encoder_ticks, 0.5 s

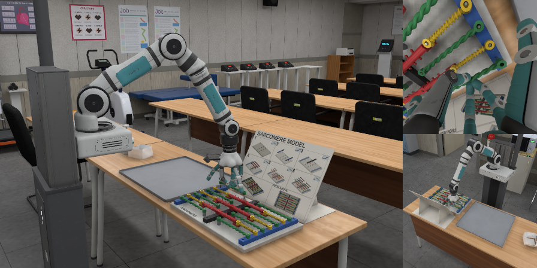R joints 15 51 100 -6 28 -15, 577 -153 787, 1 -6 -100, 100 9 0, 6, tips 0 -11 145, 109 -36 131, 6 9 145, -6 9 145, -109 -35 131. Torso joints 712. Base. Camera -332 -1441 1404, 50 83 -24, 86 -51 -1
2221,2626,3180,1979,2371,1879,6,0,-11,145,109,-36,131,6,9,145,-6,9,145,-109,-35,131,712,0,0,2048

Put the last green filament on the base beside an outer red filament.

2221,2638,3171,1979,2378,1870,14,0,17,123,112,-36,129,-6,-11,128,5,-13,127,-112,-36,129,712,0,0,2048
